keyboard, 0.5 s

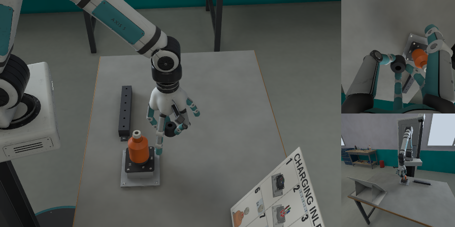R -26 843 840, 1 100 0, -80 1 60, 32, tips 0 -24 146, 90 -29 145, 15 20 146, -14 20 146, -90 -29 145. Base. Camera 1035, -2 69 73, 100 3 0

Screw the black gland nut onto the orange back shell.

> a89 r8 w9 q19 x15
